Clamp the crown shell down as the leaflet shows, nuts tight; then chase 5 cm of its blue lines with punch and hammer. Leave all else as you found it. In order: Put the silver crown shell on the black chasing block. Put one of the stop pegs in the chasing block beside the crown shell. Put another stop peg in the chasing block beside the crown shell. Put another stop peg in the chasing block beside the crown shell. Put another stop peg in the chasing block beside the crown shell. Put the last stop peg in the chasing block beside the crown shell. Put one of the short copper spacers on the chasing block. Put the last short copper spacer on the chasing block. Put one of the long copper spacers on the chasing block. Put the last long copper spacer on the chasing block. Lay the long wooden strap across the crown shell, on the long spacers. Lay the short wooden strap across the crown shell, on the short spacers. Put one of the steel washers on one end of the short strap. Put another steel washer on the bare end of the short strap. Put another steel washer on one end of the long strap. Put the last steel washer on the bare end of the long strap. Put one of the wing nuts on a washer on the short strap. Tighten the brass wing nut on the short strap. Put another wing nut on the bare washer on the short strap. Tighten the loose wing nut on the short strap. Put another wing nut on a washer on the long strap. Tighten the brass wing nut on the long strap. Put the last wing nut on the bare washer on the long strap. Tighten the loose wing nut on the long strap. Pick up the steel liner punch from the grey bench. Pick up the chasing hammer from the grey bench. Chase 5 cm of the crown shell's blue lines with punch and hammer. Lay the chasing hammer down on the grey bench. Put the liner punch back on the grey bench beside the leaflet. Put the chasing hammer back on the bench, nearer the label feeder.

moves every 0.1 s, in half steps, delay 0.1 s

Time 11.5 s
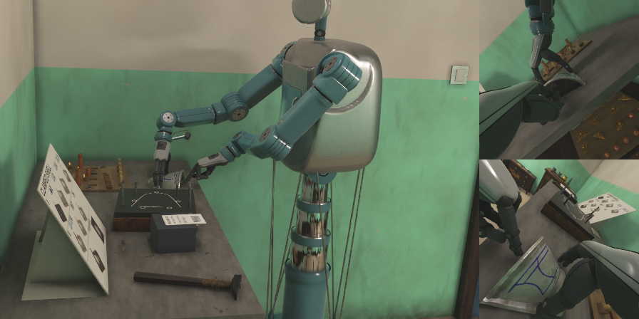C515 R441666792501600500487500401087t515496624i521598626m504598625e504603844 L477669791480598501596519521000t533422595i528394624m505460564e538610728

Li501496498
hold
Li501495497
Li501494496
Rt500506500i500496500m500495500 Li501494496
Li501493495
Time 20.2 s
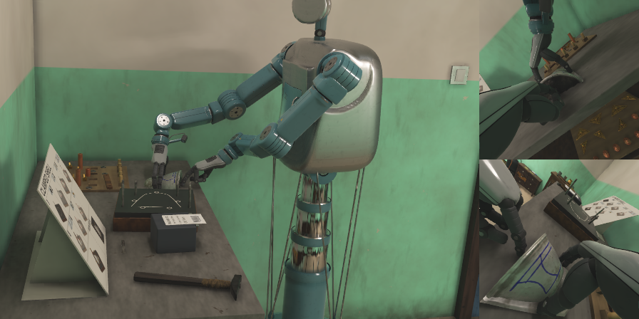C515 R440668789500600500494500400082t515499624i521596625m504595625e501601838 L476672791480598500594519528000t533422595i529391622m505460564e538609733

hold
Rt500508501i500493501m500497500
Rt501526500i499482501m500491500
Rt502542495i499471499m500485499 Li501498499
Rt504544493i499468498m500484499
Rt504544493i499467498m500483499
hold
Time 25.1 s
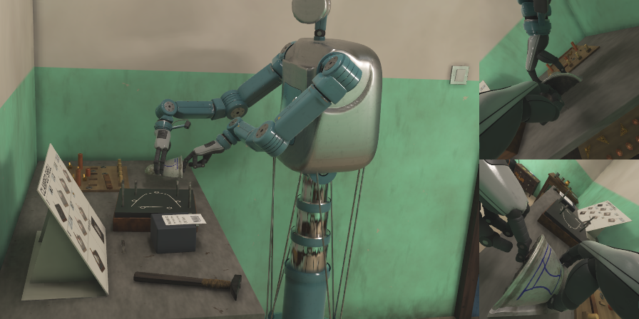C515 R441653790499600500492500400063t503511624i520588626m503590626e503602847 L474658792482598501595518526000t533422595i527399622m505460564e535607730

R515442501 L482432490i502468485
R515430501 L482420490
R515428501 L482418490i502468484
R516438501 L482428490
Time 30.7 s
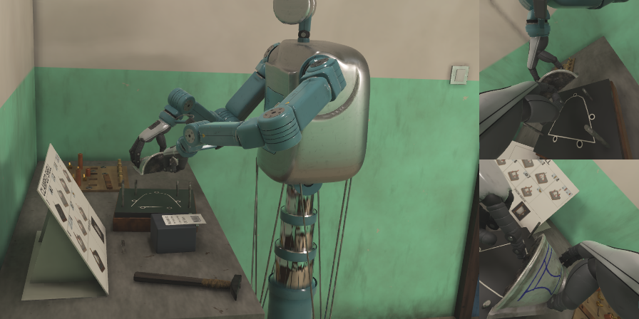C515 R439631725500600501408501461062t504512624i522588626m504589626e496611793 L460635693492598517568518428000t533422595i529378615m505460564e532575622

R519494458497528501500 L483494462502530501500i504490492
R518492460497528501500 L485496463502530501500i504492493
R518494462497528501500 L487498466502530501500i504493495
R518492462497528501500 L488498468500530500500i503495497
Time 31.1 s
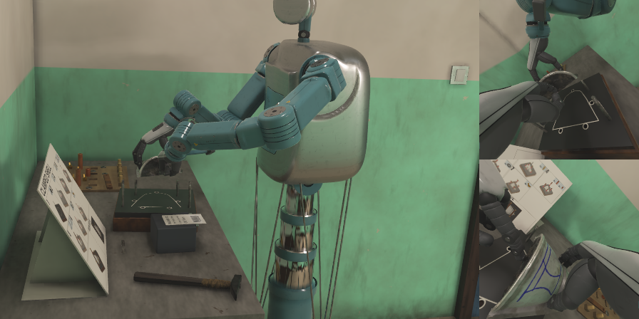C515 R442632719501600501402501481061t504512624i522587626m504588626e499611783 L457635684495598519552518416000t533422595i529377614m505460564e531575622

R518496462497528501500 L486500468500530500500i503497498
R514518467497524501500 L488522475500526500500i503498498
R510546472497520501500 L490552482500522500500i503498499
R507568481499512502500 L495576490500514500500i502497499
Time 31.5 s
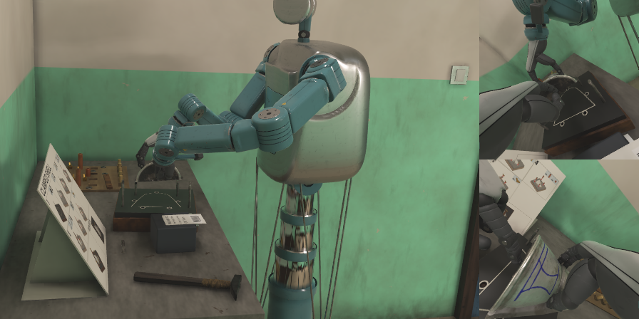C515 R445634713501600500400501500061t505511624i523587626m504588625e502609774 L455637676499598520534519408000t533422595i530381616m505460564e527578626

R505576487 L500582500i501498499
R503566491497502501500 L501570509i501497499
R501546490 L500550513i501498499
R501522490 L499528510i501498499
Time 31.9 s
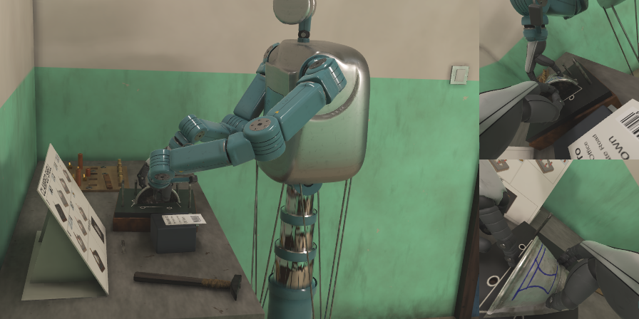C515 R446648711501600501400500506061t506511624i523586626m504587625e506611773 L454651674500598520529519406000t533422595i530384618m505460564e523586633

Li500499500
R503508491 Li500499500
Li499499500
Li499499500
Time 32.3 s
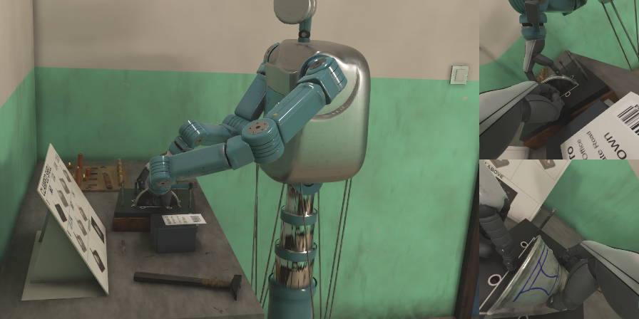C515 R446651710500600500400500506059t505512624i522586626m504587625e506611773 L454656675500598520529519406000t533422595i530388621m505460564e523588635

L500500500
L500498494
R503506491 L501494485i500497498
R503506491498502499500e494496498 L501492479i500497498
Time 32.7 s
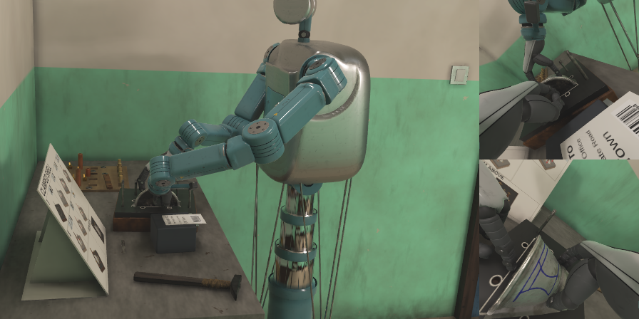C515 R446651710500600500400500506059t506512624i523586626m504587625e506611773 L454656674500598520528519406000t533422595i529388621m505460564e523588635

R503504491498504499500e491492497 L502490477i500501500
R504504489500504500500t510539491m501487498e491492495 L502492477i500503501
R503502491500504500500e493494495 L501494484
L501498492
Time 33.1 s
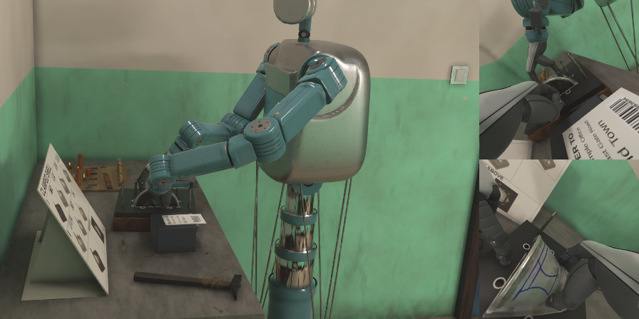C515 R447651709500600500400500509059t506512624i523586626m504587625e505610772 L455654670500598519528519406000t533422595i529389621m505460564e524586633

hold
hold
R500502500
R499504502e493500508
R499504504e491498507
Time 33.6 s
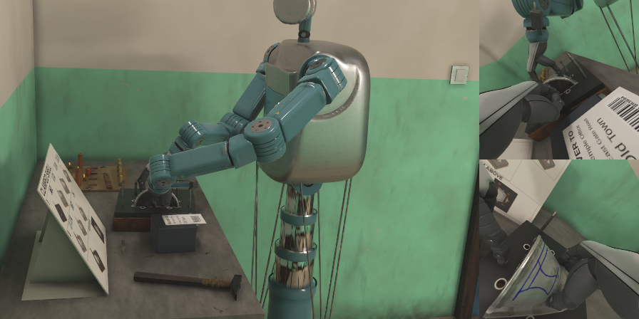C515 R447651708500600500400500509059t507512624i523586626m504586625e504610772 L455654669500598520528519406000t533422595i529390621m505460564e524586633

Rt508539490
R499504502
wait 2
R500504506500502500500
R499504508e492500510
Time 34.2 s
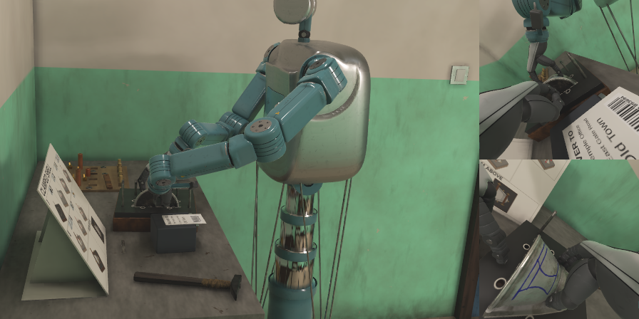C515 R447651709500600500400500509059t507512624i523586626m504586625e503609773 L455654669500598520528519406000t533422595i529390621m505460564e524586633

R499504508
Rt506539490i497472495m501487498
R499504504
hold
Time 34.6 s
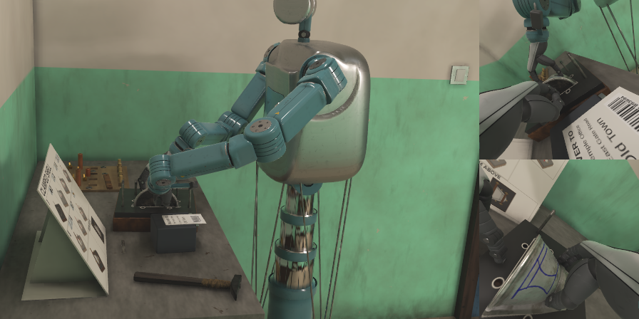C515 R447651709500600499401500510059t508512624i523586626m504586625e502609774 L455654669500598520528519406000t533422595i529390621m505460564e524586633

hold
R499504504500498500500
R498504506t504539490e490498511
R498504506500498500500
hold
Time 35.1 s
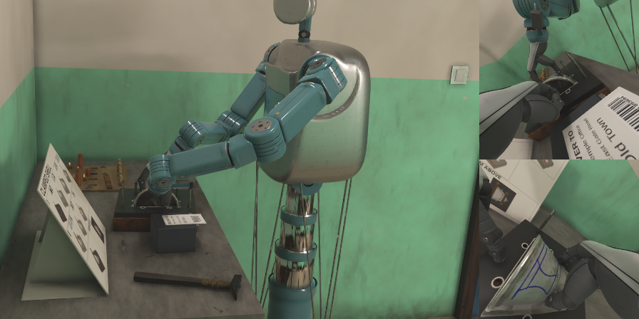C515 R447651710500600499400500509059t507512624i523586626m504586625e501609775 L455654669500598520528519406000t533422595i529390621m505460564e524586633

hold
hold
R501502498
R499502496e492496499
Re491496501
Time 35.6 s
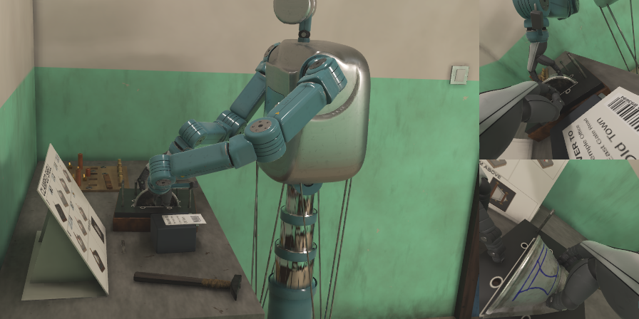C515 R447651710500600499400500509059t506512624i523586626m504586625e501609775 L455654669500598520528519406000t533422595i529390621m505460564e524586633

hold
hold
Rt503520498i498486499m501493499
Rt501500500i500499500m500499500
Rt500499500i500501500m500501500
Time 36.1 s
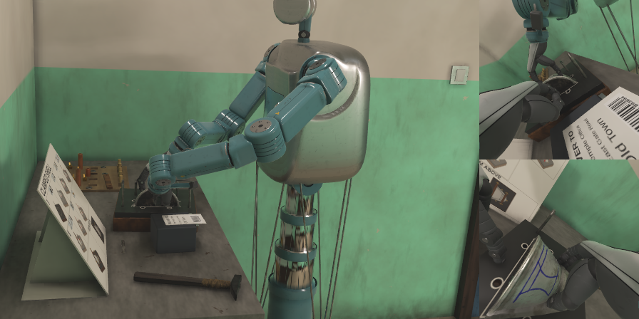C515 R446651710500600499400500509059t505512624i523586626m504587625e500608775 L455654669500598520528519406000t533422595i529390621m505460564e524586633

Rt500499500i500501500m500502500
Rt501499500i500502500m500502500
Rt501498500i500502500m500503500
Rt505490500i499509500m500508500
Rt509484500i498514499m500513500
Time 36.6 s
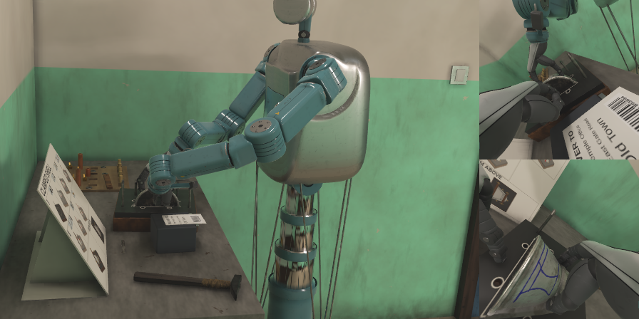C515 R447651709500600499400501509066t504509623i523589626m504590625e500608775 L455654669500598520528519406000t533422595i529390621m505460564e524586633

R500500500t509489500i499509499m500508499
Rt505497501i499502500m500502500
Ri500497500m500497500
Rt501502500i500496500m500496500
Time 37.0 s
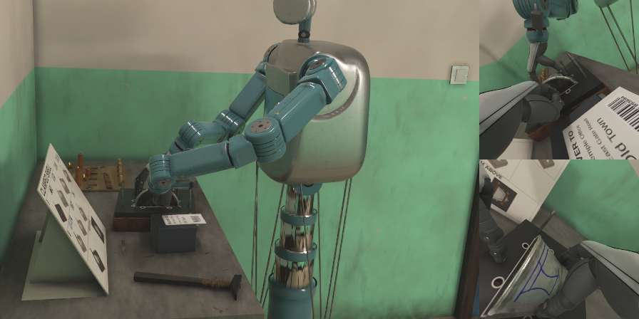C515 R447651709501600499400501509090t514495624i522601625m504600625e500608775 L455654669500598520528519406000t533422595i529390621m505460564e524586633

Rt501502500i500496500m500496500
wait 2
Rt500503500i500497500m500497500
Rt500505500i500495500m500495500
Rt500505500i500495500m500495500
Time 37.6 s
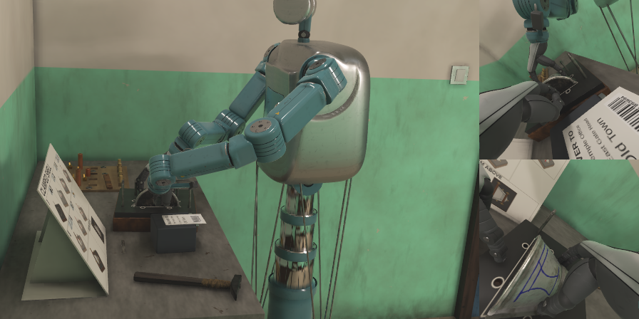C515 R447651709500600499400501509081t515499624i521595625m504595625e500608776 L455654669500598520528519406000t533422595i529390621m505460564e524586633

Rt501499500i500495500m500495500
Ri500495500m500495500
Rt501502500i500499500m501500500
Rt501514501i499495501m500498500
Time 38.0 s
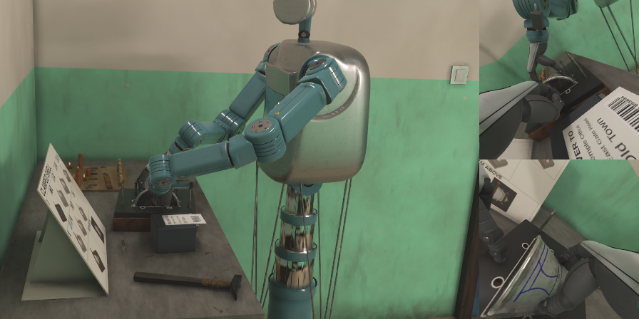C515 R446651709500600499400500509075t515499624i521589625m504589625e500608776 L455654669500598520528519406000t533422595i529390621m505460564e524586633

Rt501524500i499489500m500495499
Rt502530498i499483499m500491499
Ri499483499
Rt506526498i499481499m500489499
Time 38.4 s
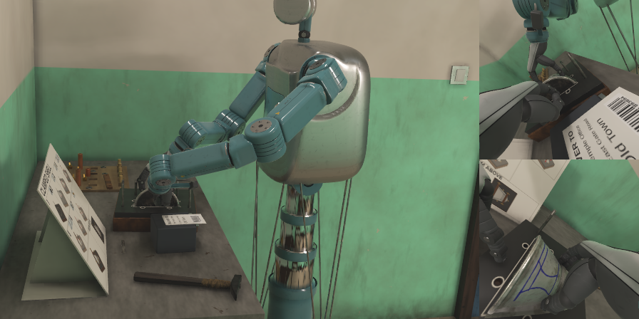C515 R447651709501600499400501508067t512506624i521588626m504588625e500608776 L455654669500598520528519406000t533422595i529390621m505460564e524586633

Rt507525497i499479498m500488499
Rt507525497i499479498
hold
hold
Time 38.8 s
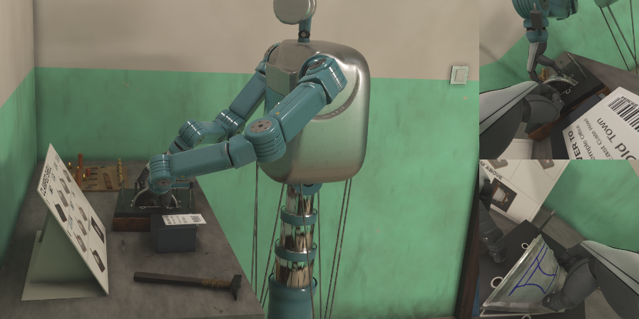C515 R447651710501600499400501508060t512509624i522585626m503584625e499608776 L455654669500598520528519406000t533422595i529390621m505460564e524586633

R500504500500498500500e494498506
R500504500500494500500t507526496e488496511
R499504502500494500500e487496512
R499504502500496500500e490496509
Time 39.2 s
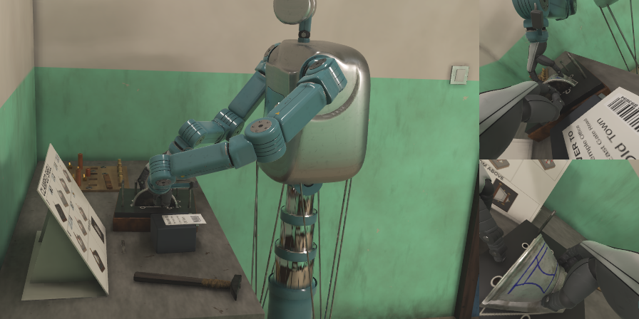C515 R446651710501600500400501506060t514509625i522585626m503583625e498608777 L455654669500598520528519406000t533422595i529390621m505460564e524586633

R500504500
hold
Rt503527496m501492498
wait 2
R500504500500498500500
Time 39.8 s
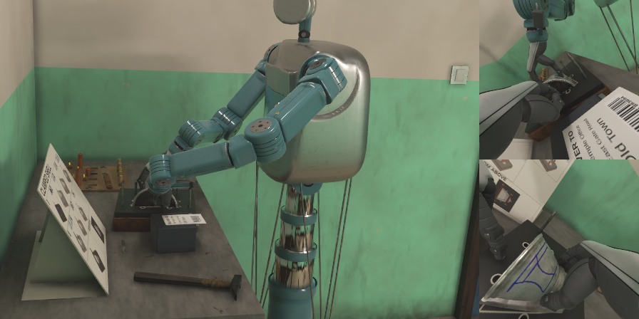C515 R446651710500600500400501504060t515508624i522585626m503583625e497607778 L455654669500598520528519406000t533422595i529390621m505460564e524586633

R500504500500496500500e490496509
R499504502500494500500e485494512
R499504502500494500500t501527496e488494511
R499504502500496500500e488494511
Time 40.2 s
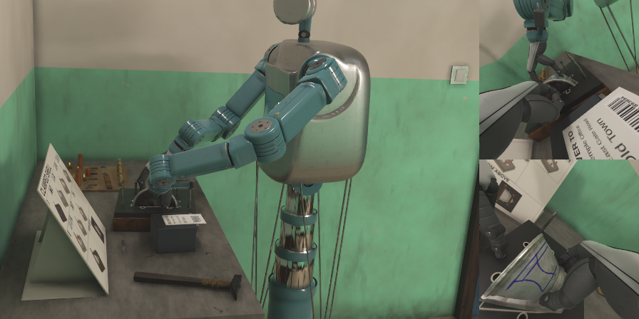C515 R446651710500600500400500501060t517508624i522585626m503583625e495607780 L455654669500598520528519406000t533422595i529390621m505460564e524586633

R499504502500496500500e488494509
Rt499527496m502493499
hold
hold
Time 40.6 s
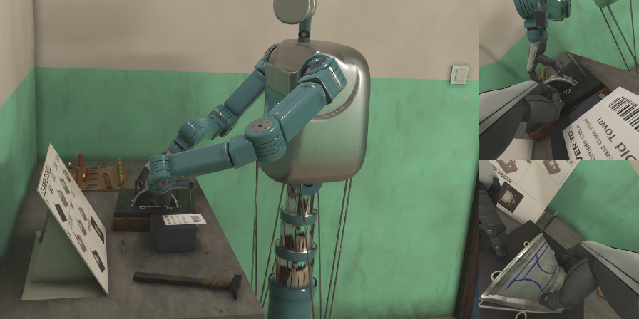C515 R446651710500600499400500499060t517509624i522585626m503583625e493605781 L455654669500598520528519406000t533422595i529390621m505460564e524586633

Rt497527496
hold
hold
R499504502500496500500
R499504504500494500500e489494513
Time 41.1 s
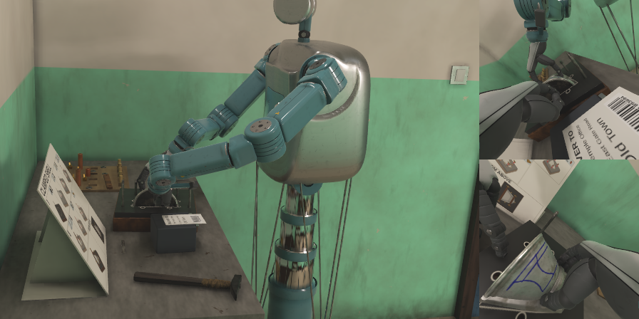C515 R446651710500600500400500499060t516509624i522585626m504583625e493605781 L455654669500598520528519406000t533422595i529390621m505460564e524586633

R499504504500492500500e484492516
R499504504e487492512
R501504504500496500500
hold
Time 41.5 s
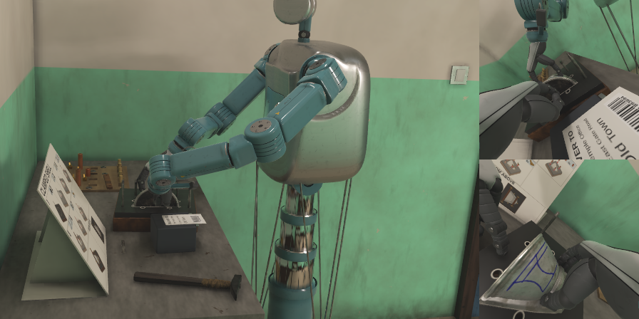C515 R446651710500600499400500496060t516509624i522585626m504583625e491604783 L455654669500598520528519406000t533422595i529390621m505460564e524586633

hold
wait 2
R500500500
hold
hold
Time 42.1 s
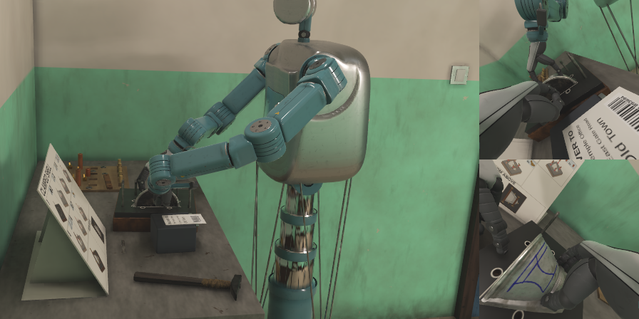C515 R446651711500600499400500495060t515509624i522585626m504583625e490604783 L455654669500598520528519406000t533422595i529390621m505460564e524586633

hold
Rt499516499i499488499m501495500
Rt500503500i500498500m500499500
Rt500499500i500501500m500501500
Rt500499500i500501500m500502500
Rt500498500i500502500m500502500
Rt500498500i500502500m500503500
Rt500493500i499507500m500507500
Rt501491500i499510500m500509500
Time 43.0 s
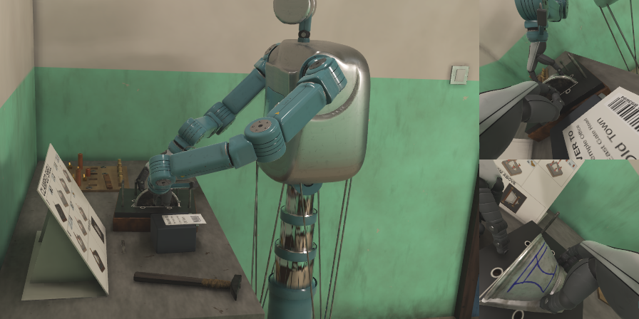C515 R446651711500600499400500495068t514505624i522589626m504587625e490604784 L455654669500598520528519406000t533422595i529390621m505460564e524586633

Rt501494500i499506500
Ri499501500
hold
hold
R500488500 L506492494498492499500
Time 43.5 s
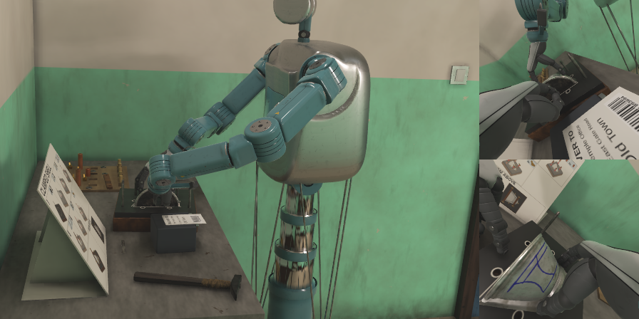C515 R446651711500600499400500495082t515498624i521596626m504595625e490604784 L455654669500598520528519406000t533422595i529390621m505460564e524586633

R499472502 L515482486498484499500
R501450503 L528472476496476499500
R502436501 L534464469494470498500
R500428500 L539458467494464498500
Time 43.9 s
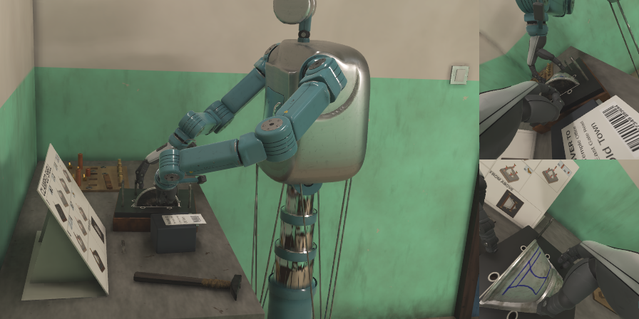C515 R446643711500600499400500495082t515498624i521595626m504595625e489603784 L459649666498599517541516410000t533422595i529390621m505460564e531584627

R500430500 L539456467496462499500
R501446498 L540456465496462499500
R501464498 L540458465494464498500
R500482500 L539456467495464496500
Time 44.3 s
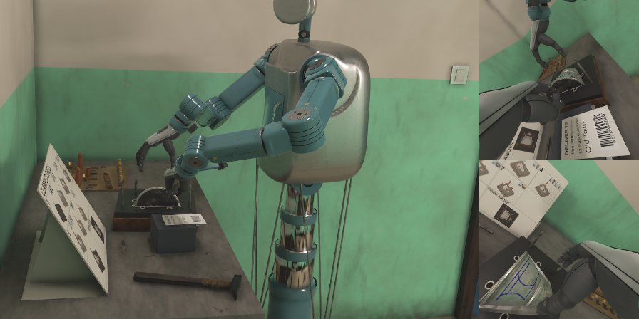C515 R446631711500600499400500495082t515498624i521595626m504595625e486599783 L467640658495599512564512424000t533422595i529390621m505460564e546575616

Re492492499 L537456468497462497500
L537456466497462497500
L537458466495462496500
L537456466496462494500
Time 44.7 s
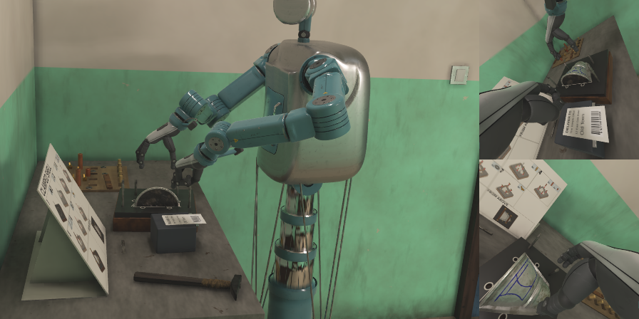C515 R446629711500600499400500495082t515498624i521595626m504595625e485598783 L475631651495600507583508444000t533422595i529390621m505460564e559565610

L537458466496462494500
L538458464496462494500
L538458464498464495500
L537458466498464495500
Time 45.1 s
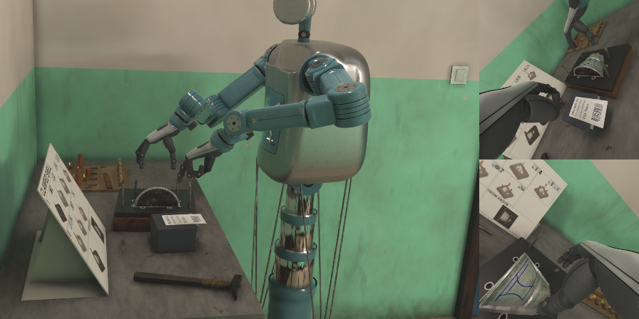C515 R446629711500600499400500495082t515498624i521595626m504595625e485598783 L483622643497600502595503469000t533422595i529390621m505460564e571557609

L533466471498466495500
L522492478497476497500
L513516488499486497500
L506518496
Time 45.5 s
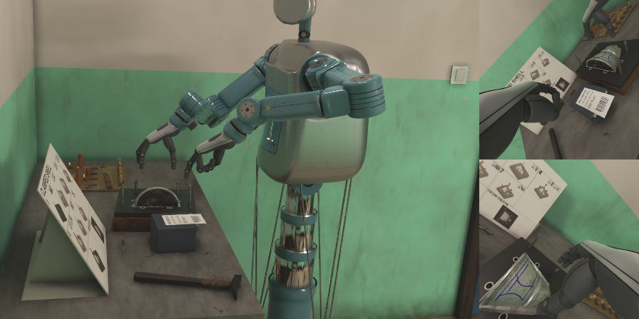C515 R446629711500600499400500495082t515498624i521595626m504595625e485598783 L489617638499600500599501488000t533422595i529390621m505460564e579551610

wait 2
L500500500
hold
B500499503
B500496511
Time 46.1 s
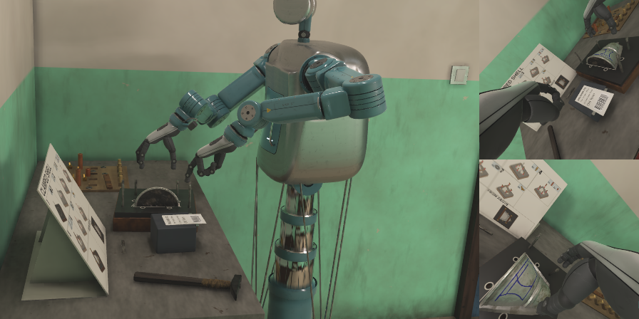C515 R446629711500600499400500495082t515498624i521595626m504595625e485598783 L490619637500600500600500491000t533422595i529390621m505460564e579551610

B501493524
B502489536
B503485547
B503482556
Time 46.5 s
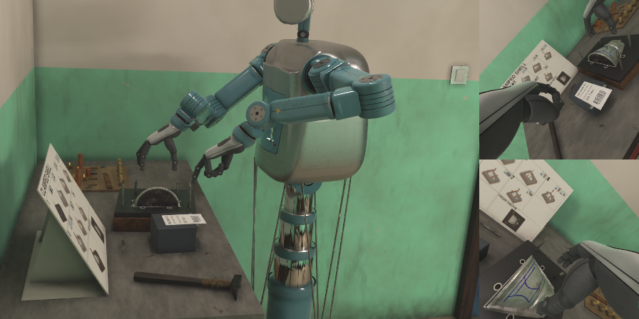C515 R448629706500600499401500488082t515498624i521595626m504595625e481598780 L496619635500600500600500498000t533422595i529390621m505460564e588551614

B503480563
B504478569
B504477573
B504477574
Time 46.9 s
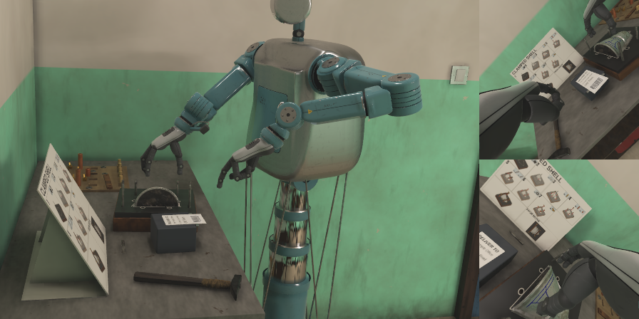C515 R454629692500600500405500469082t515498624i521595626m504595625e473598772 L515619633500600500599500517000t533422595i529390621m505460564e609551629

B504478573
B504478570
B504480565
B503482558
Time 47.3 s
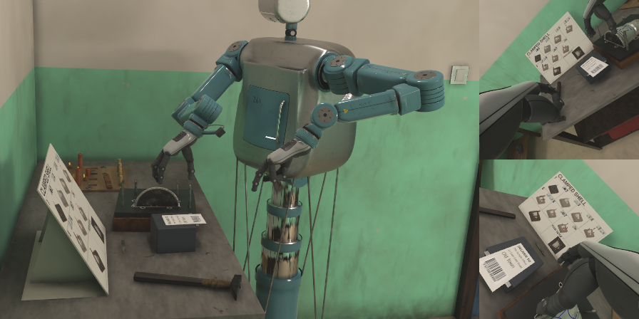C515 R464629678500600500415500448082t515498624i521595626m504595625e465598760 L538619634500600500592500539000t533422595i529390621m505460564e630551652

B503484549
B502488539
B501492528
B500495516
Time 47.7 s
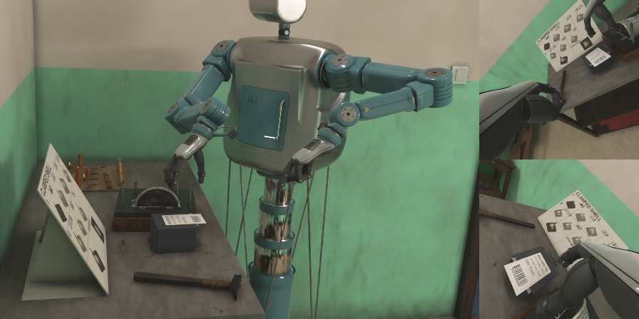C515 R473629670500600500424500435082t515498624i521595626m504595625e461598751 L552619638500600500585500553000t533422595i529390621m505460564e640551670

hold
hold
hold
hold
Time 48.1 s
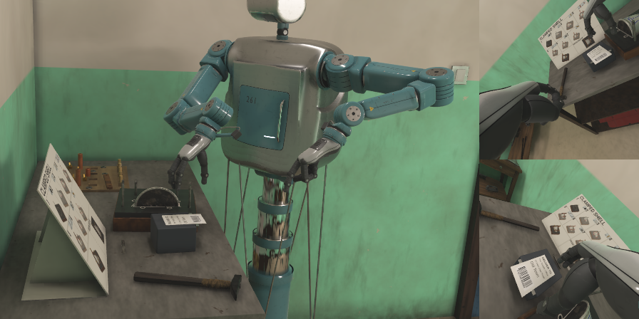C515 R475629669500600500426500433082t515498624i521595626m504595625e460598749 L555619639500600500583500555000t533422595i529390621m505460564e642551674

hold
hold
Ri500501500m500497500
Rt500497500i498504500m500478494
Rt500493500i496508499m501460478
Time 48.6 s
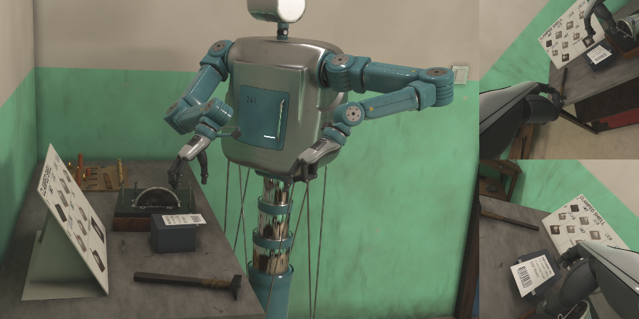C515 R475629669501600500426500433082t515498624i521595626m504595625e460598749 L555619639500600500583500555000t533422595i529390621m505460564e642551674

Rt500491499i495508498m502457457
Rm502473462
Rt500497499m501490475
hold
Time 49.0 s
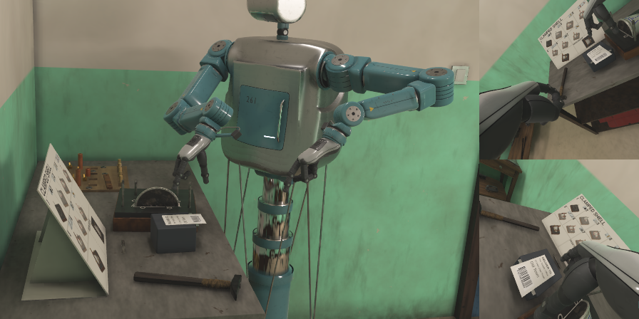C515 R475629669501600500426500433071t515489623i516605624m505546586e460598749 L555619639500600500583500555000t533422595i529390621m505460564e642551674

Rm500500495
Rt500506501i500499500
R494498511t500511501i500493501
R484496526t500515501i500489501
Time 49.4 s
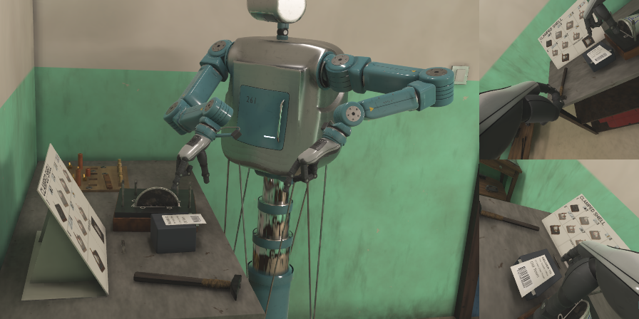C515 R475629669501600500426500433070t515490623i516605624m506544575e460598749 L555619639500600500583500555000t533422595i529390621m505460564e642551674

R468502550500498500500t500513500i500486501
R454510571t500512500i500486500
R445516585t500513500i500487500
R442518588500498500500t500515500i500488500e444516588
